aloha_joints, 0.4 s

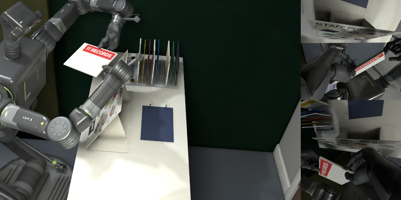R joints 99 14 -65 78 126 -91 100, 388 99 338, -78 59 -20, 35 15 -93, 15, tips 15 31 124, 24 62 126, 6 62 125, -10 40 66, -21 39 60. L joints 142 80 -116 107 152 -92 94, 316 244 335, -43 -90 -8, -22 2 97, 1, tips 15 -38 124, 24 -54 125, 7 -54 124, -10 -43 56, -22 -42 51. Torso joints 235. Base. Camera 795 -1130 1383, -12 72 -68, 97 24 9
[2.473, 1.393, -2.022, 1.871, 2.645, -1.608, 1.640, 0.01, 0.015, -0.038, 0.124, 0.024, -0.054, 0.125, 0.007, -0.054, 0.124, -0.010, -0.043, 0.056, -0.022, -0.042, 0.051, 1.724, 0.239, -1.134, 1.360, 2.197, -1.588, 1.741, 0.16, 0.015, 0.031, 0.124, 0.024, 0.062, 0.126, 0.006, 0.062, 0.125, -0.010, 0.040, 0.066, -0.021, 0.039, 0.060, 0.235, 0.000, 0.000, 0.000]

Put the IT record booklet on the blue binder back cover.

[2.472, 1.393, -2.022, 1.870, 2.647, -1.608, 1.639, 0.00, 0.016, -0.061, 0.115, 0.022, -0.045, 0.122, 0.006, -0.046, 0.120, -0.010, -0.043, 0.056, -0.021, -0.042, 0.051, 1.678, 0.228, -1.134, 1.467, 2.191, -1.495, 1.811, 0.00, 0.015, 0.039, 0.124, 0.024, 0.053, 0.126, 0.006, 0.053, 0.125, -0.010, 0.041, 0.066, -0.020, 0.039, 0.060, 0.235, 0.000, 0.000, 0.000]
